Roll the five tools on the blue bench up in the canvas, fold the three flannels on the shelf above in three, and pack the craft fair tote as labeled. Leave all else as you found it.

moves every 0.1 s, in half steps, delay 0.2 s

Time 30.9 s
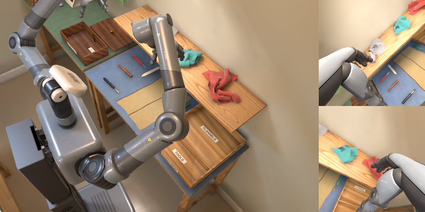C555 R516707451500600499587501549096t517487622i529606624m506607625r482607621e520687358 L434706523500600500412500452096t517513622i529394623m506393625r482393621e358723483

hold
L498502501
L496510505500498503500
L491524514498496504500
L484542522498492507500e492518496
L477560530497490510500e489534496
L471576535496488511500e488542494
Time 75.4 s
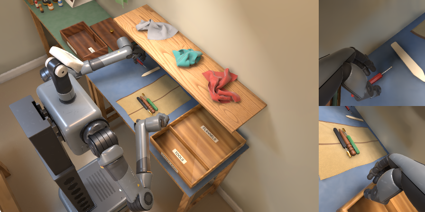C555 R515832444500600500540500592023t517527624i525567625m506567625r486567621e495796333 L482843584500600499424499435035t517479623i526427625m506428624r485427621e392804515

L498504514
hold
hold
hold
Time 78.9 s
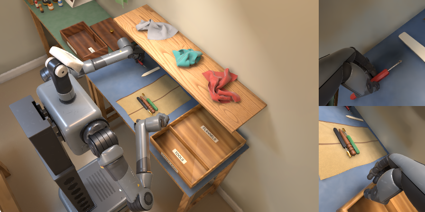C555 R515832444500600500540500592023t517527624i525567625m506567625r486567621e495796333 L482851588500600500425500433011t517469623i524442624m506442625r487444621e395804515

hold
Lr500502499
hold
L500498500
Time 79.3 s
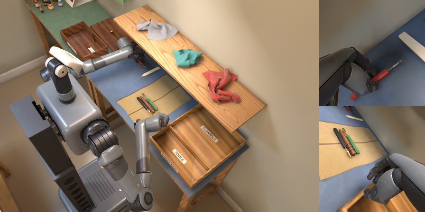C555 R515832443500600500540500592023t517527624i525567625m506567625r486567621e495796333 L482851588500600500425500433010t517469623i524442624m506442624r487444621e395804515

L500492497
L500484497
L498476497
L500472490
L503474480
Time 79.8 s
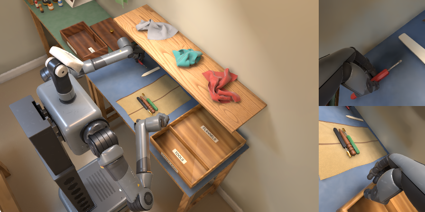C555 R515832444500600500540500592023t517527624i525567625m506567625r486567621e495796333 L482849588500600500425500433010t517469623i524442624m506442624r487445620e394804516

L508480461500502500500
L511486439
L515492421500504500500
L518494411r500500501
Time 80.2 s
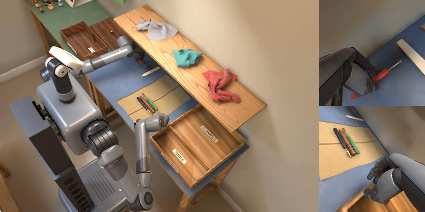C555 R515832444500600500540500592023t517527624i525567625m506567625r486567621e495796333 L483845584500600500425500434010t517469623i524442624m506442624r487445620e393805515

L520494407500504500500
L521494409e489520476
L519496413500504500500r500503499
L518496414
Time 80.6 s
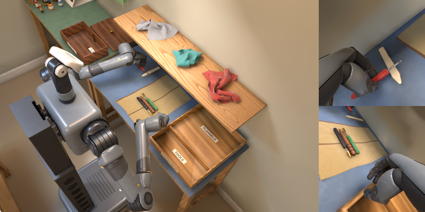C555 R515832444500600500540500592023t517527624i525567625m506567625r486567621e495796333 L486843565500600500423500436010t516469623i524442624m506442624r487444621e389810509

L518494414498504501500
L518496411
L518496411499504498500
L518496414
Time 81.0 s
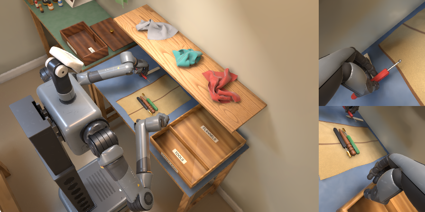C555 R515832444500600500540500592023t517527624i525567625m506567625r486567621e495796333 L490842547500600500422500437010t516469623i524442624m506442624r487445621e388814503

L518496414500502500500
L519494413500504500500
L519496413
L519496415498504501500
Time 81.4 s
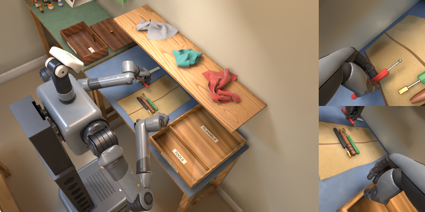C555 R515832444500600500540500592023t517527624i525567625m506567625r486567621e495796333 L495841525500600500421501439010t516469623i524442624m506442624r487445621e390818495

L517498417
L516502425500502500500e515506481
L514508439500502500500
L511512462
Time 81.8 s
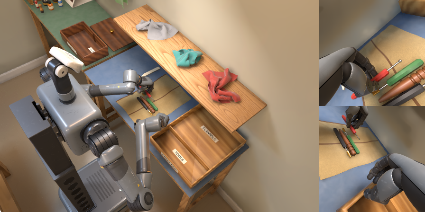C555 R515832443500600500540500592023t517527624i525567625m506567625r486567621e495796333 L498841509500600500419500441010t516469623i524442624m506442624r487445621e393820491

L507516480
L503516490
L499514496
L499512498
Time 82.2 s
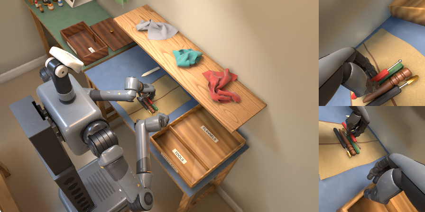C555 R515832443500600500540500592023t517527624i525567625m506567625r486567621e495796333 L501843500500600500419500442010t516469623i524442624m506442624r487445621e395821488

L500508500
L501504502
hold
L500500500t502487496
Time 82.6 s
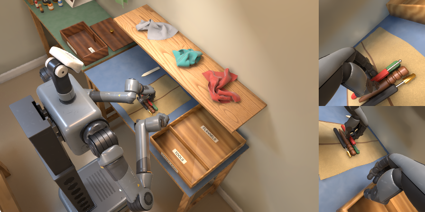C555 R515832443500600500540500592023t517527624i525567625m506567625r486567621e495796333 L501846499500600500419500442010t516469623i524442624m506442624r487445621e394821488

hold
hold
Lt501493499i500504499m500502500r500501500
Lt499500500i500501500m500501500r500499500
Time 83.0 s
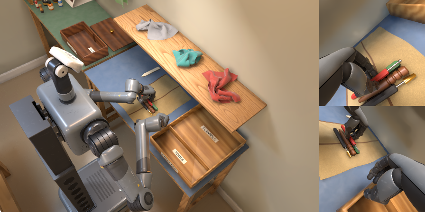C555 R515832444500600500540500592023t517527624i525567625m506567625r486567621e495796333 L501846499500600500419500442010t517469623i524442624m506442624r487446621e394821488

Lt500501500i500499500m500499500
Lt500501500i500498500m500498500r500498500
Lt500502500i500498500m500497500r500497500
Lt500503500i500496500m500496500r500496500
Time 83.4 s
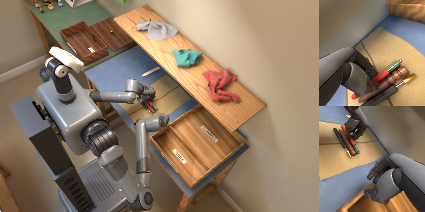C555 R515832444500600500540500592023t517527624i525567625m506567625r486567621e495796333 L501846499500600500419500442012t516471624i525442625m506442625r487445621e394821488

Lt500504500i501493500m500493500r499491500
Lt500502500r499490500
hold
hold
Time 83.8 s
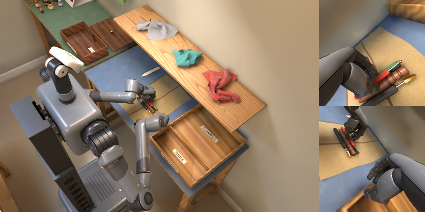C555 R515832444500600500540500592023t517527624i525567625m506567625r486567621e495796333 L501846499500600500419500442019t516473624i525437625m506437625r486440621e394821488

Lr500499500
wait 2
L498494501
L498486501
L496476505500502500500
